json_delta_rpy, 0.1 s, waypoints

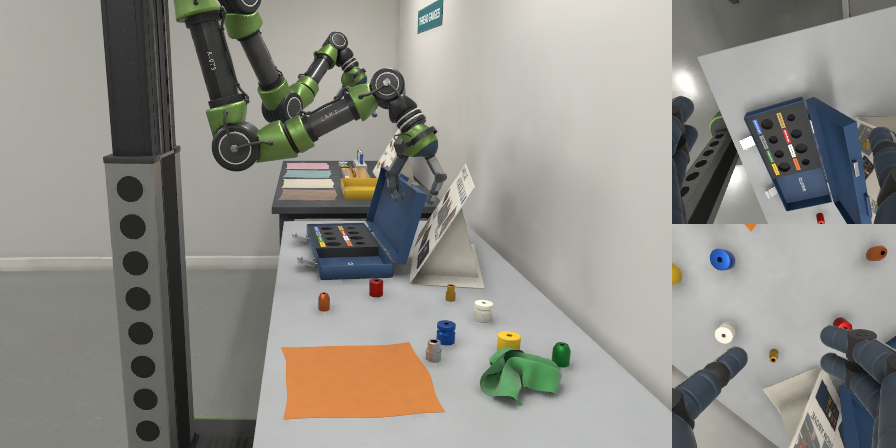R 543 -249 1101, 0 0 -100, -87 50 0, 55, tips 0 -37 145, 12 35 147, -12 35 147. L 425 602 1228, 0 0 -100, 97 -26 0, 126, tips 0 75 145, 12 -74 147, -12 -74 147. Base. Camera 383 -1512 1351, -1 97 -24, 100 1 1

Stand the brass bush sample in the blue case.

{"right": {"position": {"x": -1.3, "y": -2.4, "z": -0.3}, "grip": 0.43, "thumb": {"thumb_x": 0.0, "thumb_y": -0.3, "thumb_z": 0.0}, "index": {"index_x": 0.0, "index_y": -0.1, "index_z": -0.1}, "middle": {"middle_x": 0.0, "middle_y": -0.1, "middle_z": -0.1}}, "left": {"position": {"x": -1.5, "y": -2.9, "z": 1.9}}, "base": {"forward": 8.4, "left": 9.5, "turn_left": 0.0}}
